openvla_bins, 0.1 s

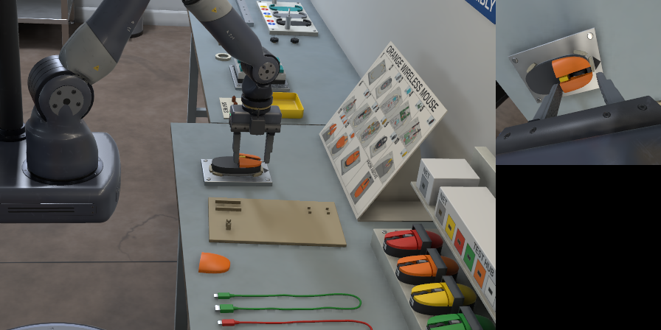R 8 -18 1849, -8 88 46, 99 1 15, 60. Base. Camera 1697, 8 -88 -46

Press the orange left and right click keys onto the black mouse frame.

129 126 127 129 119 123 139 128 128 128
